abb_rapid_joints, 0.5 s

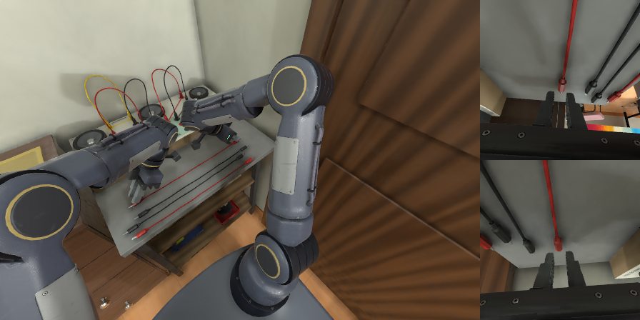R joints 6 26 13 101 -68 78 -56, 465 -361 37, 3 -64 -77, 100 5 0, 17. L joints -42 54 -1 75 -39 98 -34, 445 26 37, -3 64 -77, -100 -5 0, 17. Torso joints 298. Base. Camera 33 -49 546, 50 -39 -77, -62 -79 0
T_ROB_R: MoveAbsJ [6.1,26.0,12.9,101.0,-68.3,78.1,-56.0], vmax, fine, tool0;
T_ROB_R: g_MoveTo 16.8;
T_ROB_L: MoveAbsJ [-41.8,53.9,-1.4,74.7,-38.9,97.9,-34.4], vmax, fine, tool0;
T_ROB_L: g_MoveTo 16.8;
Set_torso [297.5];
Set_base [0.0,0.0,0.0];

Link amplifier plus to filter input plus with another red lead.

T_ROB_R: MoveAbsJ [6.3,27.6,12.3,102.6,-69.5,76.2,-53.2], vmax, fine, tool0;
T_ROB_L: MoveAbsJ [-41.5,55.1,-1.5,76.1,-38.9,95.7,-32.9], vmax, fine, tool0;
Set_base [0.1,-0.1,0.0];
